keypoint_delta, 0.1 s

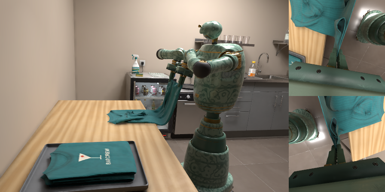R 215 263 1616, -24 97 -5, -95 -24 -18, 4. L 253 261 1413, -24 97 -5, 95 25 19, 5. Base. Camera 523, 1 24 97, 100 -5 0

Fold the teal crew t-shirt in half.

R500500500495499499504501501 L500500500495499499504501501 B504500500
